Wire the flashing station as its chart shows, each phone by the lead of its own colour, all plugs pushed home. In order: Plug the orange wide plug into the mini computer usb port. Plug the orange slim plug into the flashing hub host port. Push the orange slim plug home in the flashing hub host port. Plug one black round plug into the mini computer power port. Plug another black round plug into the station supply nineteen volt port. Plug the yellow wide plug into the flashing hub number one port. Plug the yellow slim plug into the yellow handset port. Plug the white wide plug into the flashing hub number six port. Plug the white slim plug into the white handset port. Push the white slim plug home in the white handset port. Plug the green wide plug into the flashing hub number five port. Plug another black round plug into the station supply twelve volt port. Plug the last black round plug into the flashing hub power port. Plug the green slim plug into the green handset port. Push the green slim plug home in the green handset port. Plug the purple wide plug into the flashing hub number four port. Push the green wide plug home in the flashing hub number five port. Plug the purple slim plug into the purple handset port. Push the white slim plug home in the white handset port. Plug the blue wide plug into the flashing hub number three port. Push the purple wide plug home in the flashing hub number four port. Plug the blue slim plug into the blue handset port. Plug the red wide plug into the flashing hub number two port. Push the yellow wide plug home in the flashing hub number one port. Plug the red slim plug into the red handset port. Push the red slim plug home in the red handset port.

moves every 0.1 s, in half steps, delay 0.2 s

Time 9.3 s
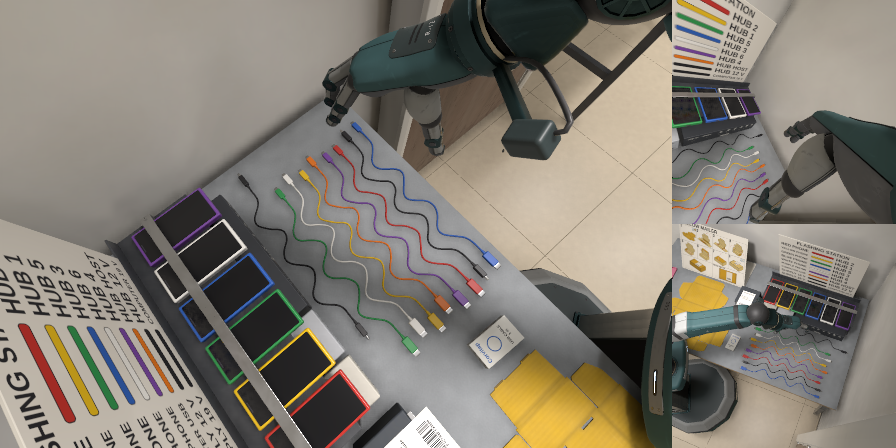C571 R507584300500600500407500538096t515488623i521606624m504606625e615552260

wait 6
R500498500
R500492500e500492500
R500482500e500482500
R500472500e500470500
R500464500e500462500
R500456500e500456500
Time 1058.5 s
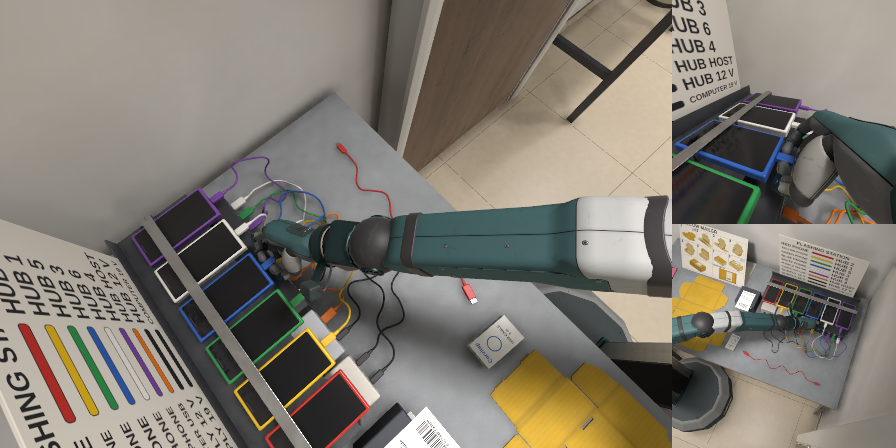C571 R460651276450578462437497577006t514533606i518561609m506546562e581569260

Rm500498507
R500500500t503500500m500500507
Rm500500506
R499500498t501500500m500499505
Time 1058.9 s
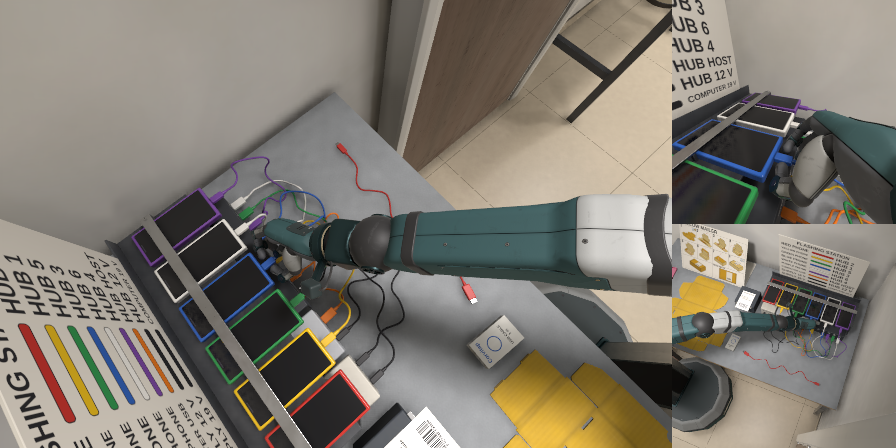C571 R460651276450578462437497577008t515531606i518564608m506544566e581569261

Rm500499504
hold
hold
R504488503m500500501
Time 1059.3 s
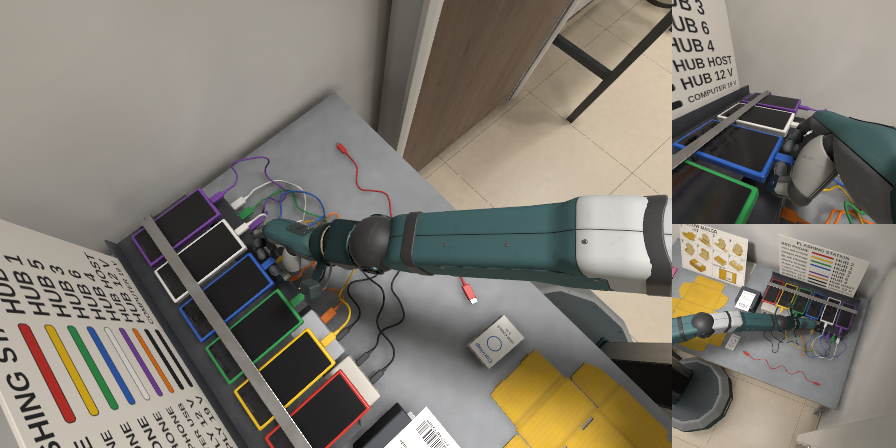C571 R460651276450578462437497577008t517531606i518564608m506543573e581569261

R507476505500502500500m500500501
R516464512496506505500
R524460519490512510500
R532454526485516515500
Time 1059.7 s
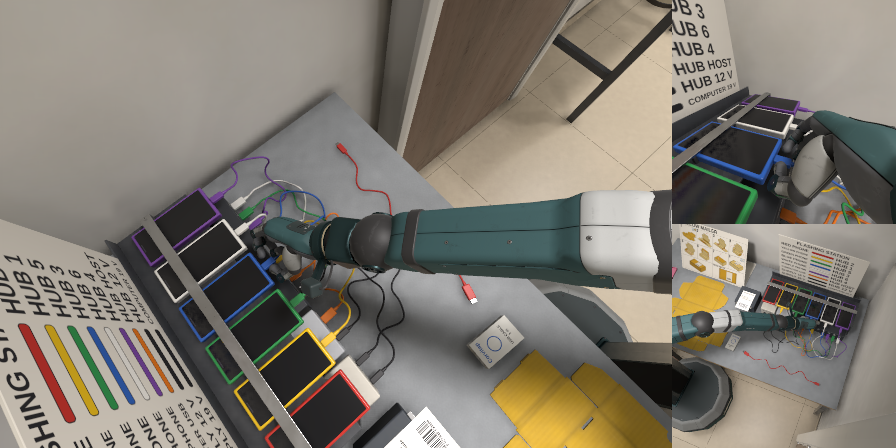C571 R460649277450578462437497578008t517531606i518564608m506543574e581565261

R534456525484518516500
R523472517488512511500
R508490507
hold
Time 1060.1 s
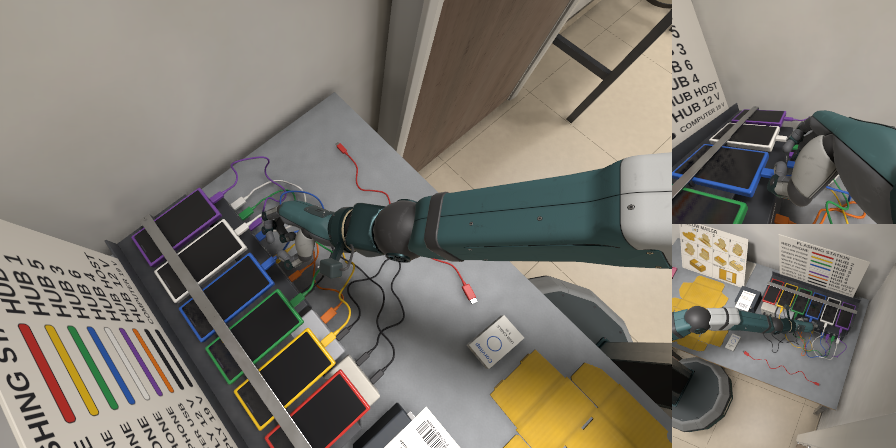C571 R466640281439569461446499584008t517531606i518564608m506543574e582551263

hold
hold
hold
hold
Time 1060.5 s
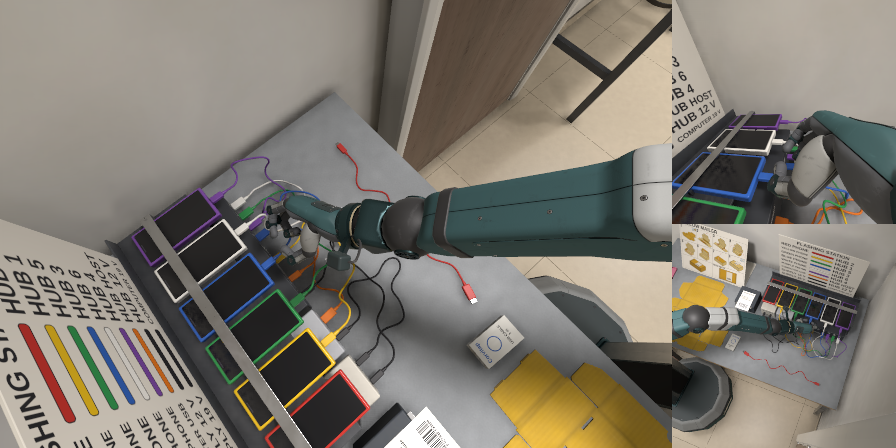C571 R467639282437567461448500585008t517531606i518564608m506543574e582549264

Rt500499502i499501502
Rt501492509i498509510
Rt502481517i497525517
Rt499466516i497534514
Rt499467509i500528506
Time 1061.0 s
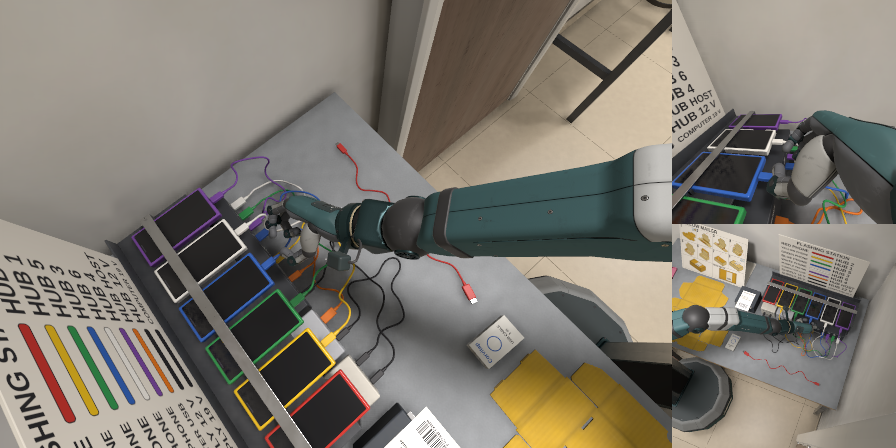C571 R467639282437567461447500585011t517529609i517566612m506544574e582549264

Rt498475501i501516499
Rt498488498i501507498
hold
hold
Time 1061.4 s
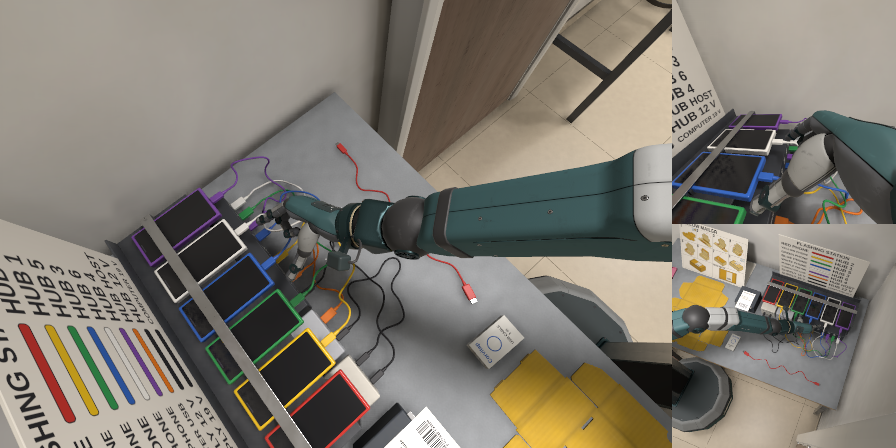C571 R467639282437567461447500585066t517491624i515602625m506544574e582549264

hold
R527492494516490496500t500513501i500489501
R554486491532480492500t500516501i500487501
R573488487542474489500i500487501
R578496484545470487500t500511500i500490500
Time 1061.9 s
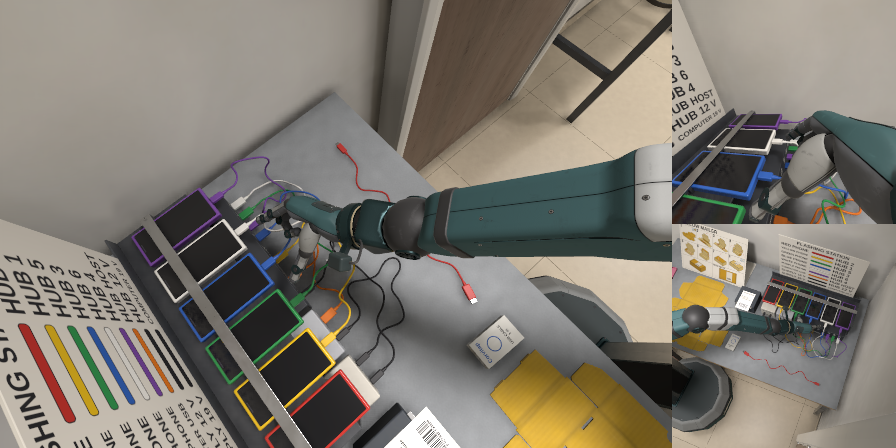C571 R469639282438569462445497584067t515490624i515602625m506544574e583547263

R580500483547468486500t500513500i500490500
R582498483547468486500t500514500i500490499
R582498480547468486500t500512500i500490500
R582498480548466487500t500510500i500488500
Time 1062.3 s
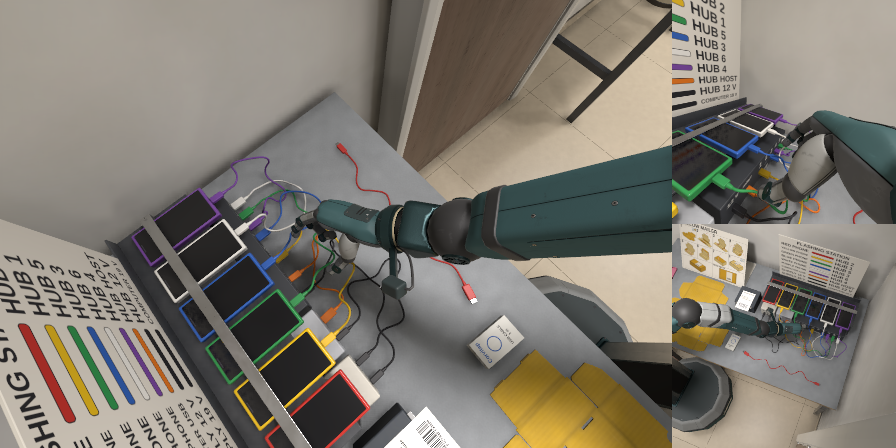C571 R485638280451584475429479567041t516508624i515585626m506544574e586533263

R583498482547466486500t500508500i500488500
R587498484547468486500t500508500i500494500
R592500488547468486500t500502500i500495500
R598500492547468486500t500503500
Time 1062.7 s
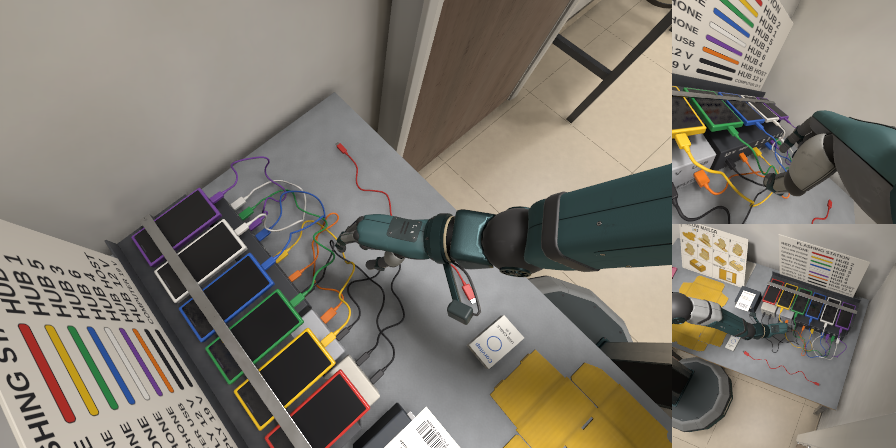C571 R500638278461592492416468544023t515520625i515574626m506544574e590522262

R606500499547468486500t500505498i500492498m500500499
R613502502547470486500t500502500i500499500m499500500
R617502504549470485500m499500500
R617506504549470485500m500500501
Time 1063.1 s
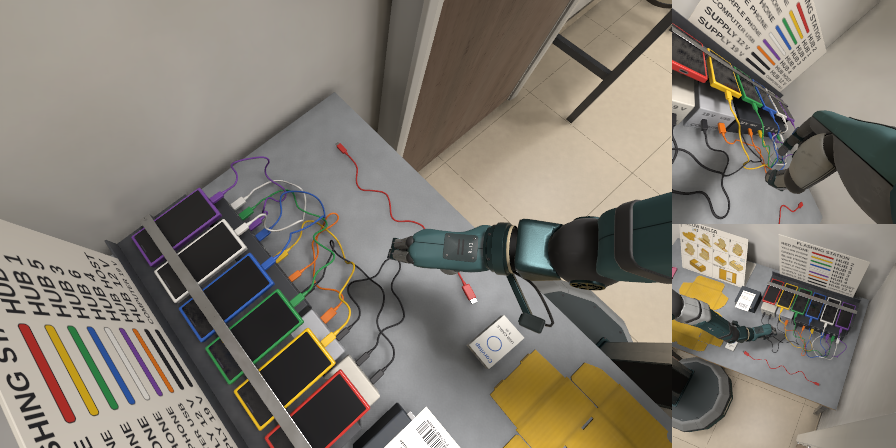C571 R522637277470594519406468509014t516526624i516566625m506544574e595514261

R607518500549468485500
R596538493547468486500
R566574480541468487500
R539606467534466488500
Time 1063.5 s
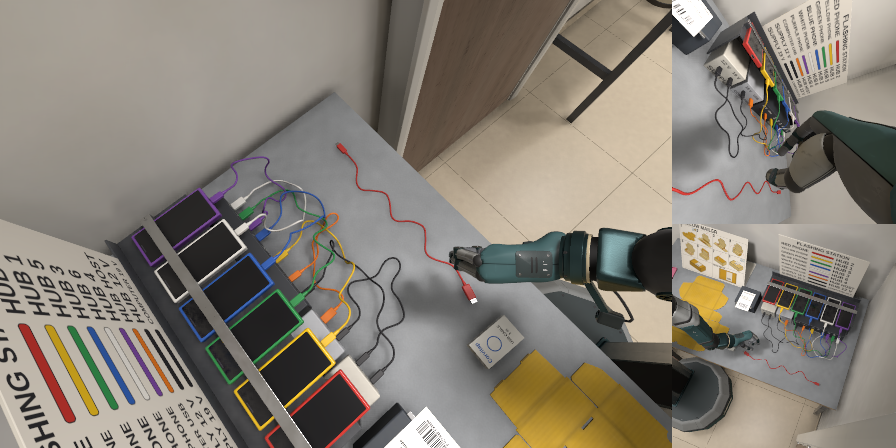C571 R545639278472586543404480479013t515527625i516567626m506543575e598510262

R514622458529468491500
R504618457524470494500
R502576470514482497500
R501528486
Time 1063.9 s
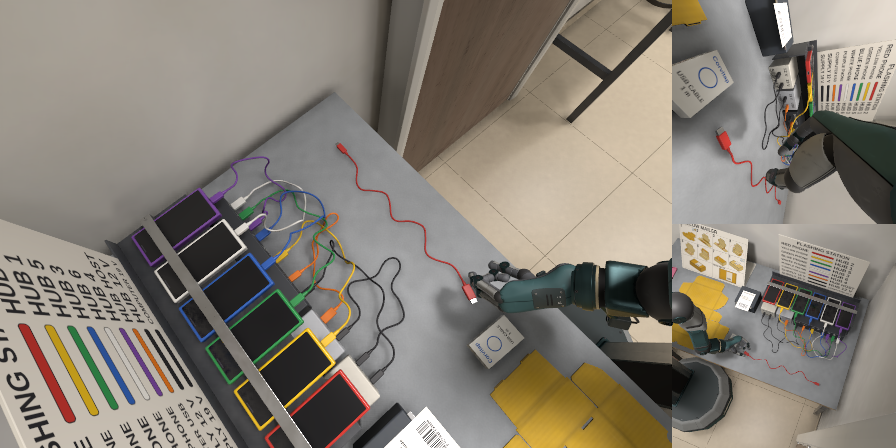C571 R555654274468576556410494456013t515527625i516567626m506543575e588528261

hold
hold
hold
R500500500500500500500
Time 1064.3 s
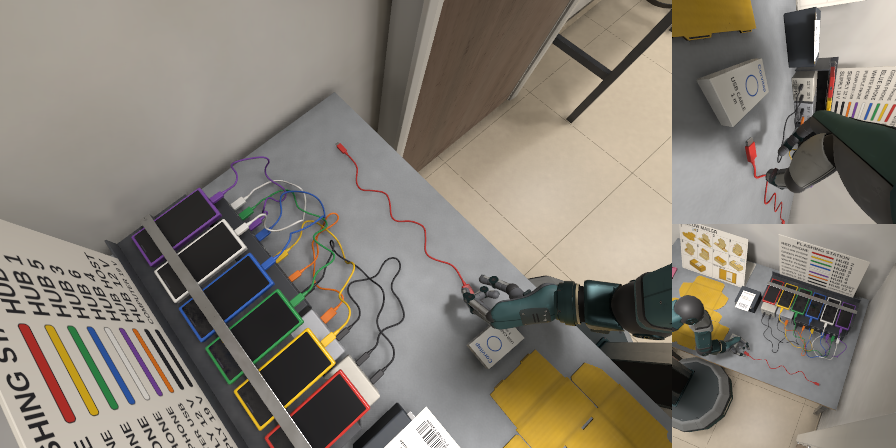C571 R555667269463572559416500446013t515527625i516567626m506543575e583539258

hold
hold
hold
R501516497
R502532495
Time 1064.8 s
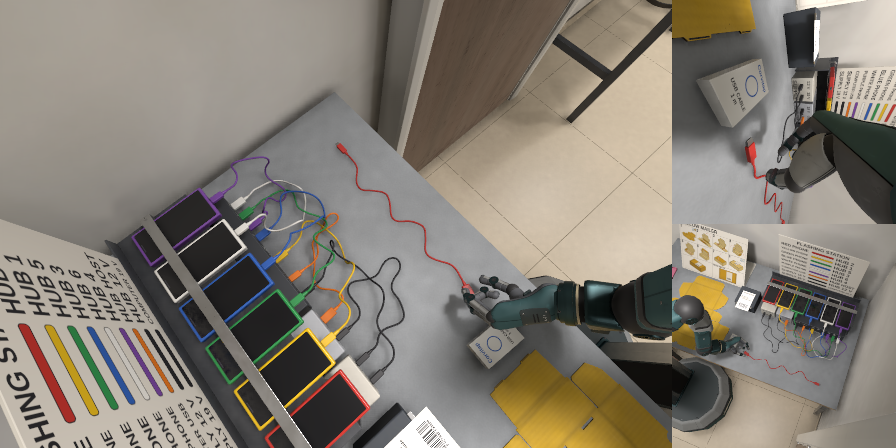C571 R555667269463572559416500446013t515527625i516567626m506543575e583539258

R502538495
R503532496500500500500
R504524498
R502520499
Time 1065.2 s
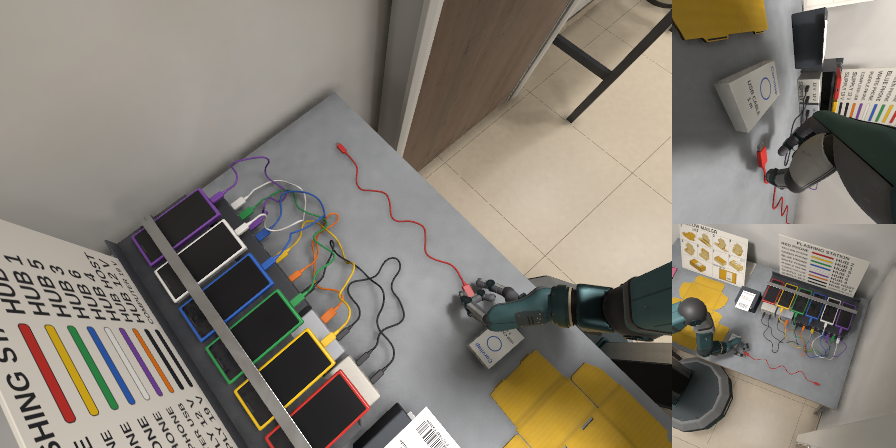C571 R555672268463572559416500446013t515527625i516567626m506543575e582544258

R499518498
R500516500
R502510499
Rt500506500i500494500
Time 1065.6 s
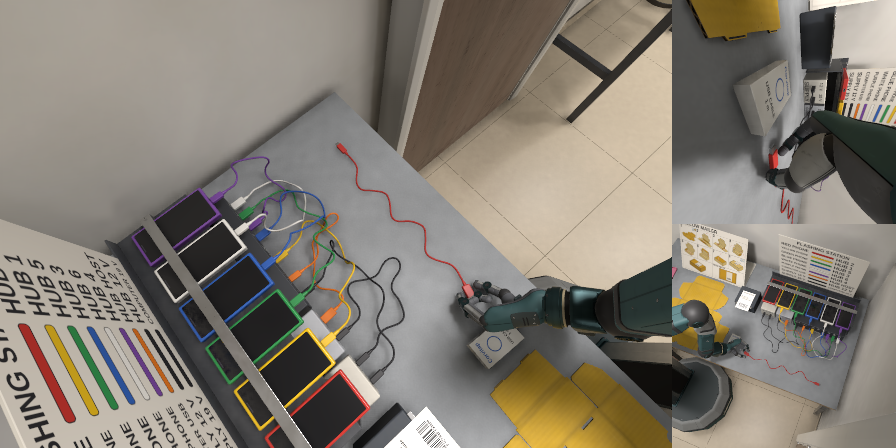C571 R555676268463572558416500446013t515527625i516567626m506543575e581549258

hold
Rt501506500i501493500
Rt501506500i501491499
Rt501506500i501491499
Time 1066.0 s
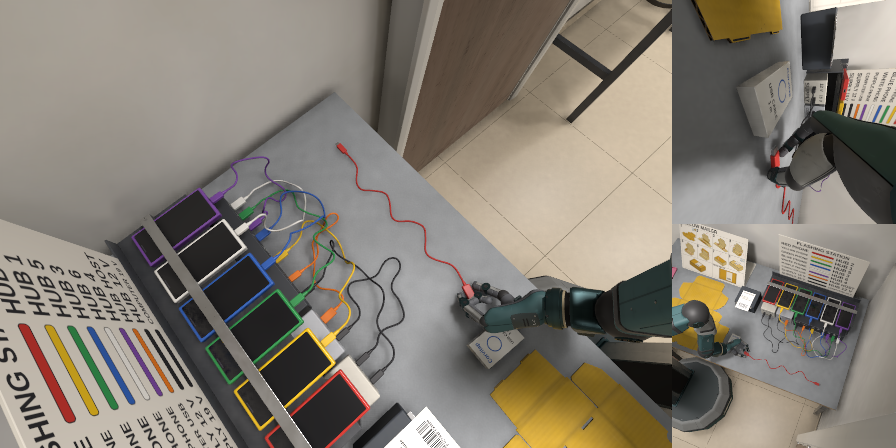C571 R555677268462572558416500446009t514530625i515565626m506543575e581550258

Rt501506500i502490499
Rt501506500i502489499
Rt501503499i501492498m500500499
Rt501507497i502488496m500500498
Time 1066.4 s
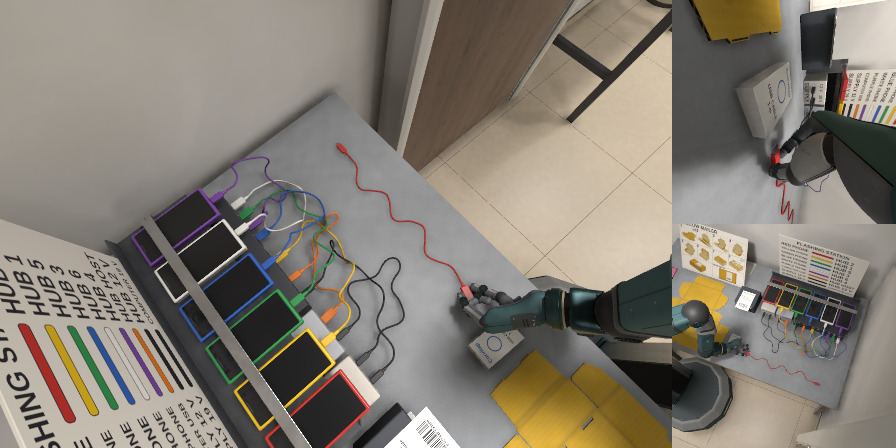C571 R555677267462572558416499446004t514534625i515563627m506543575e581550258

Rt501508497m500500497
Rt501509497i502486496m500500497
Rt501508498m500500497
Rm500500497
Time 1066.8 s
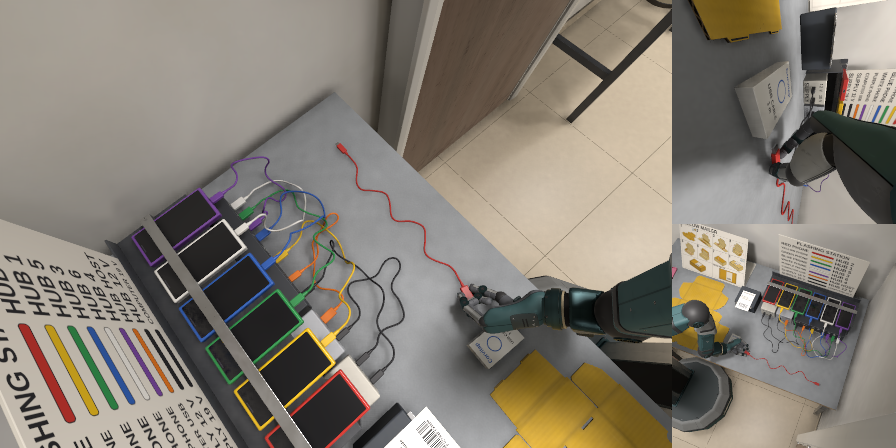C571 R555677267462572558416499446002t515536624i515563627m506544573e581550258

hold
R502504504501500497500m500500497
R503504505498502496500
R502502508485514490500m500500497
R500500512470526482500
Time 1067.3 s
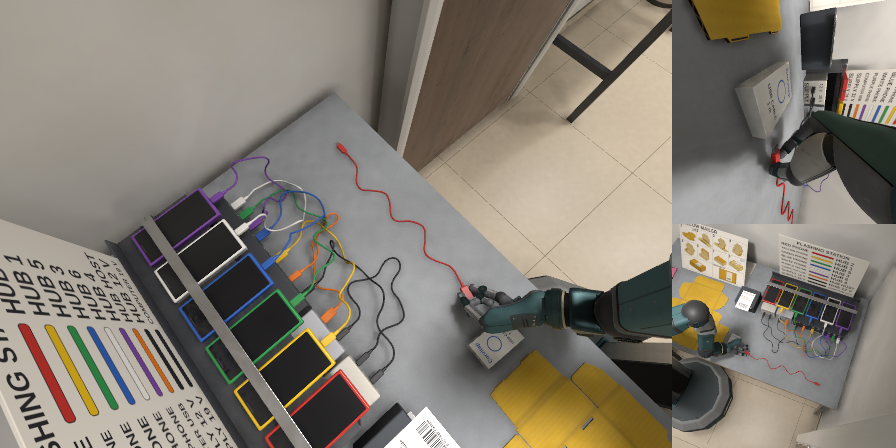C571 R555677267462572558416499446002t515536625i515562627m506544569e581550258

R498500513462534480500
R496500514460538481500
R496500514461540483500
R497502515463542486500
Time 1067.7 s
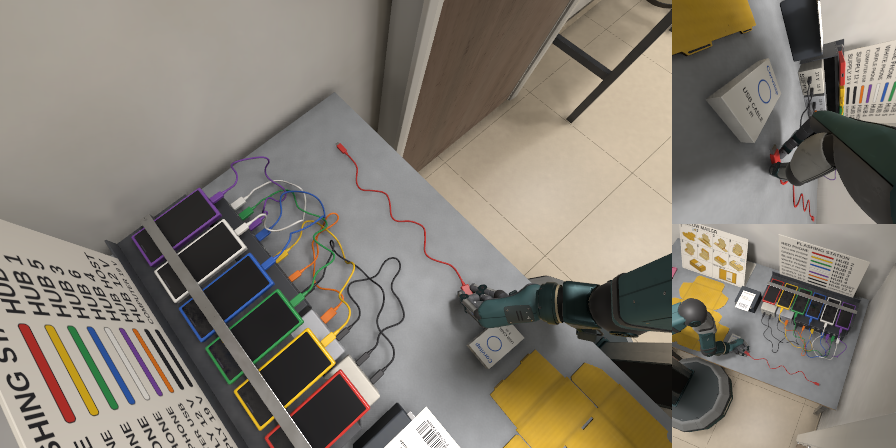C571 R555677268473582551410498456002t515536625i515562627m506544567e582543259

R498502517463546491500
R498504517463546495500
R498504517465548499500
R498504517465548499500i501490498m500500499
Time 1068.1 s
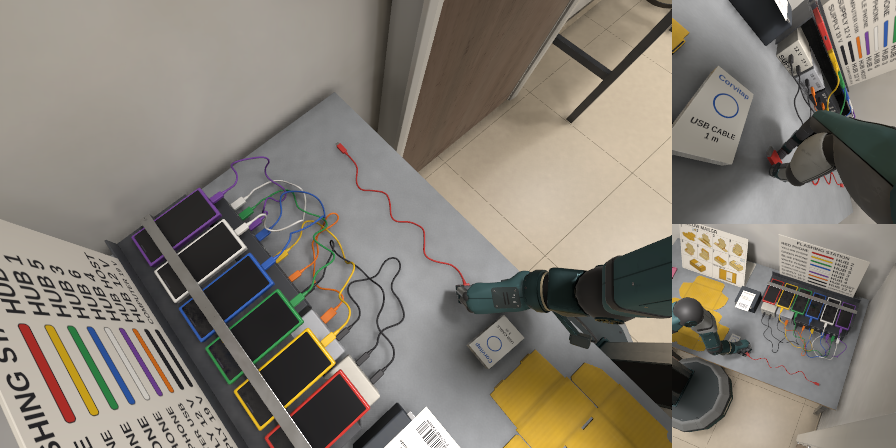C571 R554676269495596528401499487002t514535625i515560627m506544566e585537262

R499504519467548502500
R499504519469548506500
R500506521469548510500
R502506520470548512500
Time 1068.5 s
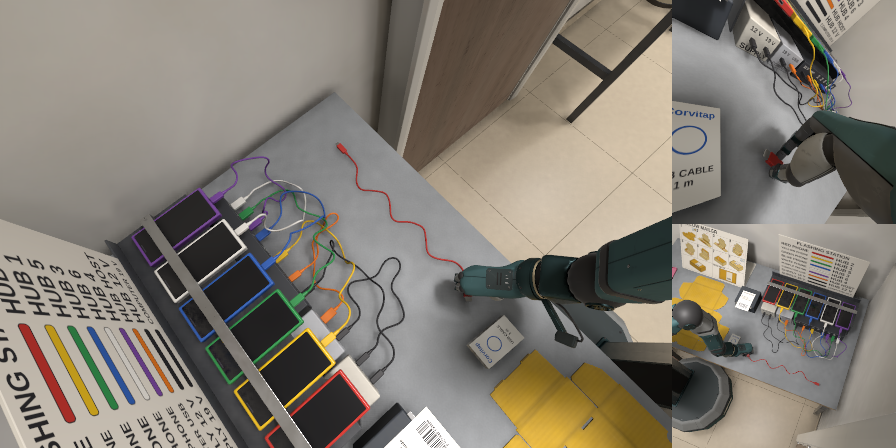C571 R554676270500600505402499520003t513533625i515559627m506544566e586536265

R503506519471548514500
R505506518471546518500
R505506518472546520500
R505508518471546523500t503512497
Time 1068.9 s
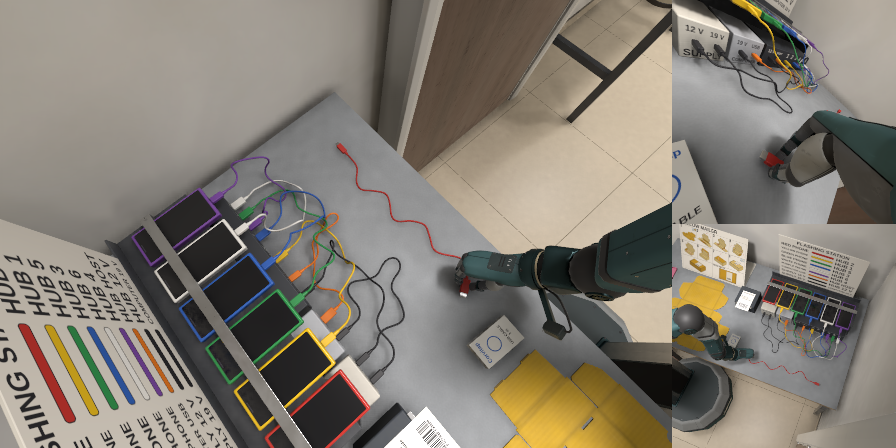C571 R553676273490598485414499551004t514532625i516559627m506544566e586537269

R507510517472544527500
R510512518474542532500
R510512518476538536500t502512497i502490496
R510514518476536539500
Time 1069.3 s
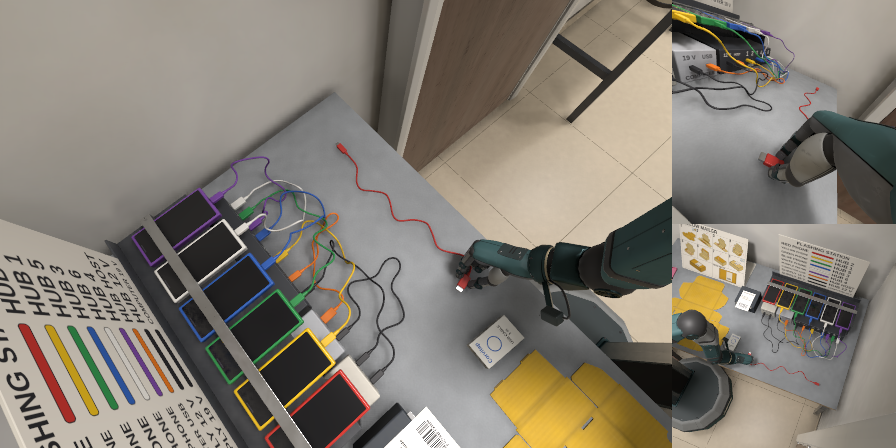C571 R553676275472592474431500573004t514532625i515559627m506544565e586542272

R511514517477534542500
R514516517478530544500
R514516517480528547500
R516516516482524546500
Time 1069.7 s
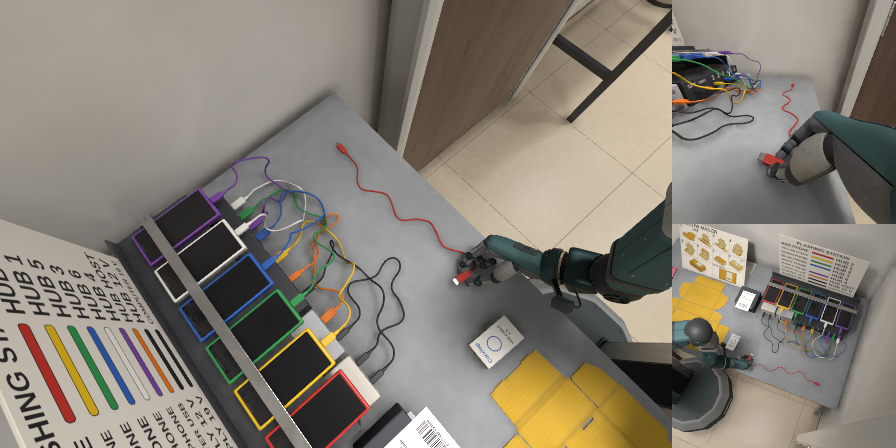C571 R554677277440574470455500589004t517532626i516558626m506544566e585554275

R513516511489516534500
R508514507494508517500t497513497i500492498
hold
hold
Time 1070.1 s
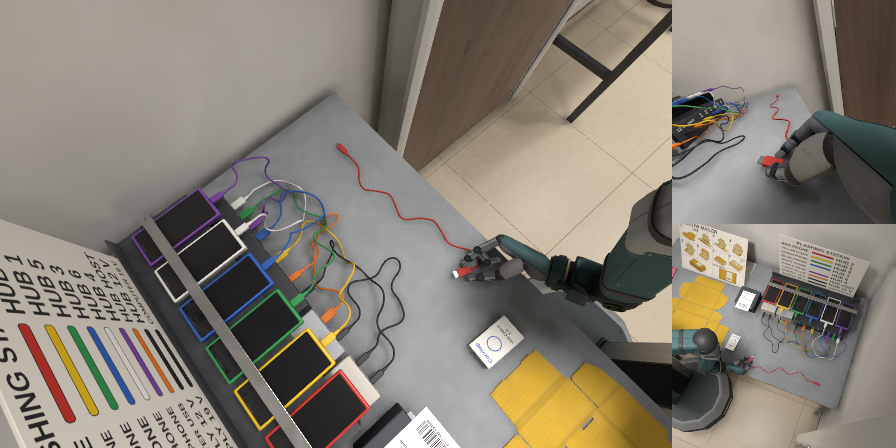C571 R556678280417549474470500595004t518531626i517557626m506544566e586570277

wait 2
Rt499518495i502488496
Rt500524492i503482493
Rt500526491i503480492m500501499
Rm500501498
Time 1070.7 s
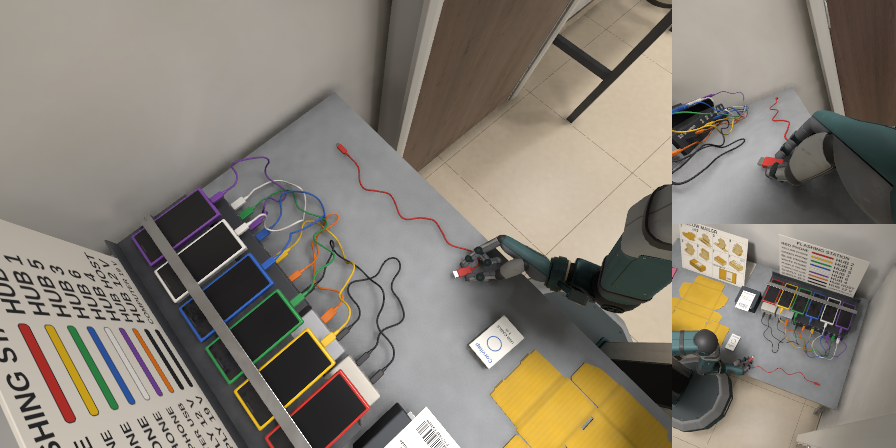C571 R556678280415546474471500596004t518531626i517556626m506544565e587572277

hold
Rm500500498
hold
R504502503
R504496503
